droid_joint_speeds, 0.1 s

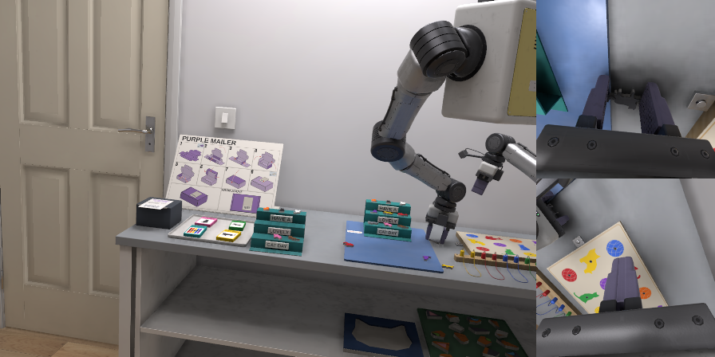R joints -18 15 14 129 29 -100 -30, 307 -327 936, 23 15 -96, 53 -85 -1, 0. L joints 49 -14 -116 65 50 -71 -126, 308 -150 778, 11 11 -99, -70 -70 -15, 38. Torso joints 576. Base. Camera -807 1117 1250, 86 -47 -19, -46 -88 7

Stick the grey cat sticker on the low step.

[0.01, 0.00, 0.00, -0.01, 0.00, 0.00, 0.00, 0.99, 0.13, 0.04, 0.07, 0.28, 0.04, -0.17, 0.10, 0.61, 0.001, 0.000, 0.000, 0.00]
